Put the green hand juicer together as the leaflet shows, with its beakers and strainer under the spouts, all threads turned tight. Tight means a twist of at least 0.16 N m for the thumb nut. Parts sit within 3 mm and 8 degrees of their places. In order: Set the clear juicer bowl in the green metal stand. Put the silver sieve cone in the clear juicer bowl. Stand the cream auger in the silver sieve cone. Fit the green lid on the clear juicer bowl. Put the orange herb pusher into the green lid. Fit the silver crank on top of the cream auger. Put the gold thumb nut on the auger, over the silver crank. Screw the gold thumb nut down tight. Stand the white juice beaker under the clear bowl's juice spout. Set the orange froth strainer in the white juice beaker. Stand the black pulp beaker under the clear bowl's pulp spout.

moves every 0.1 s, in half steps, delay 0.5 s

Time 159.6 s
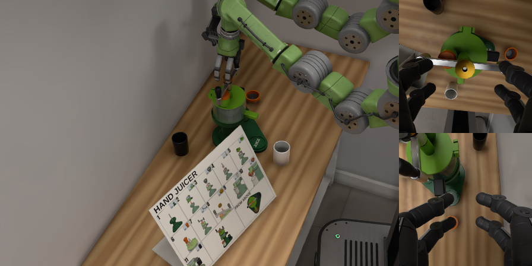C547 R493811643484590459412506548028t519478647i518522646m482522646r482478646e569773630 L498804599486599508536497593084t519550647i518450647m482450647r482550647e560770544

L563578453506506513500
L562578453506506513500
L561580452504506513500
L561582452504506513500
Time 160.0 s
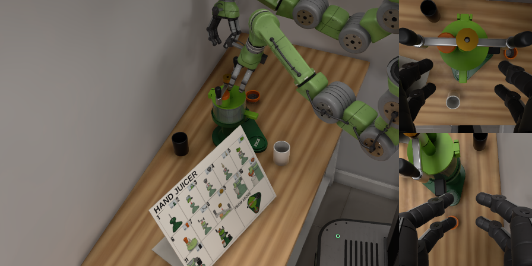C547 R494811643484590459412506548028t519478647i518522646m482522646r482478646e568773630 L513812591472594519544495590084t519550647i518450647m482450647r482550647e577791531

L560582454506506513500
L555582454506506513500
L552584456505506515500
L547590461505504515500
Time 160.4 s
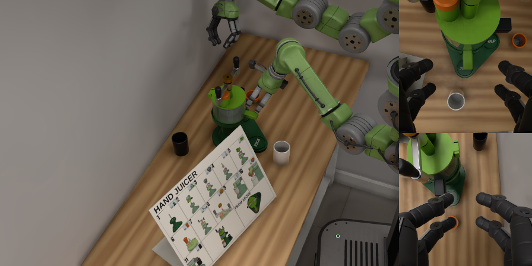C547 R493811643484590459412506548028t519478647i518522646m482522646r482478646e568773630 L527831581462589525549496587084t519550647i518450647m482450647r482550647e594809516

L537596470505506515500
L524596481506506517500
L513574489506504513500
L506546495504504509500
